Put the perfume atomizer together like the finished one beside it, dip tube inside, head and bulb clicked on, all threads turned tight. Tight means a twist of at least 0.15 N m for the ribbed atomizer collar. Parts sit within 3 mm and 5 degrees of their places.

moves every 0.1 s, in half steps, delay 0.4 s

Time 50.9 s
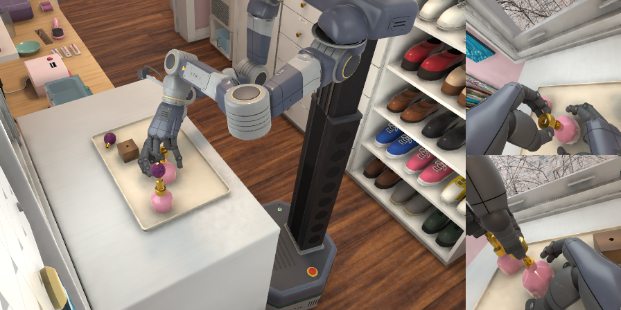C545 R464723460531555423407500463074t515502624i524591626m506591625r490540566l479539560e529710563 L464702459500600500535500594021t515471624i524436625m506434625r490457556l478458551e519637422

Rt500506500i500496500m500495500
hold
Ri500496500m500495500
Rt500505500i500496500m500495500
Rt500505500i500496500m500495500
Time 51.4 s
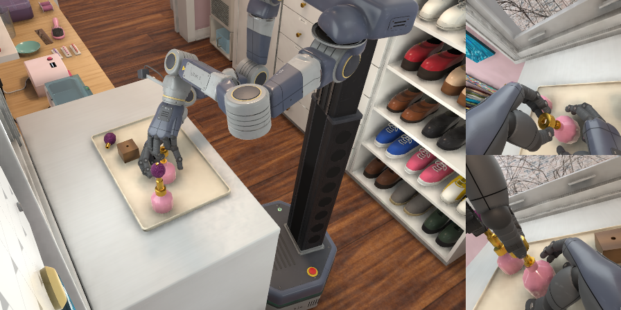C545 R464724460531555423407500463072t515503624i524590626m506590625r490540566l479539560e529710563 L464702459500600500535500594021t515471624i524436625m506434625r490457556l478458551e519637422

Ri500496500m500495500
Rt500504500i500496500m500495500
Rt500499500i500495500m500495500
Ri500495500m501500500
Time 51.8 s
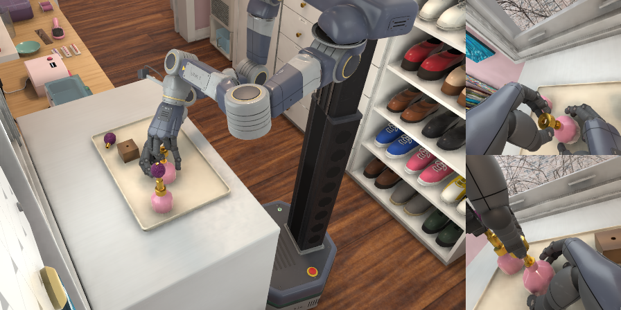C545 R464724460531555423407500463059t515510624i524585626m506583625r490540566l479539560e529710563 L464702459500600500535500594021t515471624i524436625m506434625r490457556l478458551e519637422

Rt500501500i500500499m500499500
Rt500510499i500498499m500497499r500500499l500500499 Lt503481494i498510497m500510496
Rt501519498i499495499m500492498r500500497l501500497
Rt501522497i499491500m500490498
Rm500490498r500500497
Rt501521497i499489499m500488498r500500497l501500497
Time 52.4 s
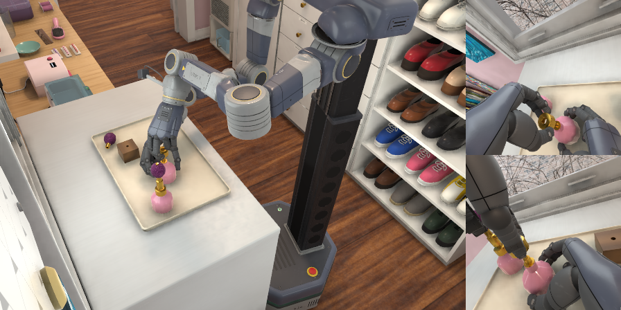C545 R464724460531555423407500463056t515510624i524580625m506580625r490540566l479539560e529710563 L464702459500600500535500594021t515471624i524436625m506434625r490457556l478458551e519637422

hold
R502498501r500500497
Rt501522497r500500497l500500498
hold
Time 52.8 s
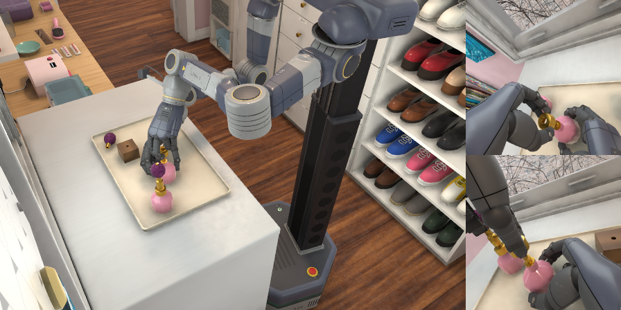C545 R464724460531555423407500463052t515513624i524580625m506579625r490540562l479539556e529710563 L464702459500600500535500594021t515471624i524436625m506434625r490457556l478458551e519637422

R502496501r500501497l500500498
hold
R503496502499498502500
Rr500501499l500501499
R503500502
hold
